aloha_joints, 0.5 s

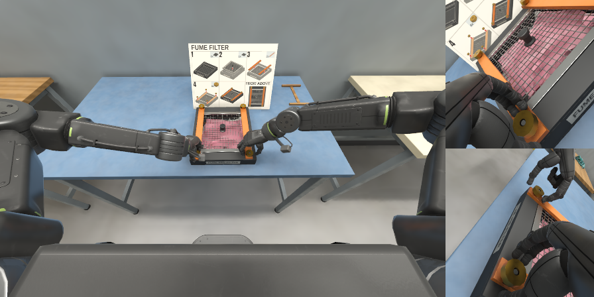R joints 103 45 -127 110 114 -29 -40, 448 -107 64, 0 -2 -100, 11 99 -2, 40, tips 13 13 104, 20 65 106, 5 66 105, -9 34 56, -18 33 50. L joints 91 44 -116 129 35 -67 93, 442 105 65, -1 -1 -100, -98 17 1, 40, tips 13 -13 104, 20 -65 106, 6 -65 105, -9 -33 56, -18 -33 50. Torso joints 745. Base. Head 0 55. Camera 125 0 554, 57 0 -82, 0 -100 0
[1.595, 0.773, -2.021, 2.257, 0.613, -1.163, 1.617, 0.49, 0.013, -0.013, 0.104, 0.020, -0.065, 0.106, 0.006, -0.065, 0.105, -0.009, -0.033, 0.056, -0.018, -0.033, 0.050, 1.790, 0.782, -2.224, 1.914, 1.997, -0.502, -0.705, 0.50, 0.013, 0.013, 0.104, 0.020, 0.065, 0.106, 0.005, 0.066, 0.105, -0.009, 0.034, 0.056, -0.018, 0.033, 0.050, 0.745, 0.000, 0.000, 0.000, 0.001, 0.960]

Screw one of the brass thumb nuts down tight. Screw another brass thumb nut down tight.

[1.884, 0.238, -2.286, 2.031, 1.266, -1.450, 2.732, 0.50, 0.013, -0.013, 0.104, 0.020, -0.065, 0.106, 0.006, -0.066, 0.105, -0.009, -0.033, 0.056, -0.018, -0.032, 0.050, 1.575, 0.592, -1.933, 1.528, 2.273, -1.255, -1.750, 0.50, 0.013, 0.012, 0.104, 0.020, 0.065, 0.105, 0.005, 0.065, 0.105, -0.009, 0.034, 0.056, -0.018, 0.033, 0.050, 0.744, 0.000, 0.000, 0.000, 0.001, 0.960]
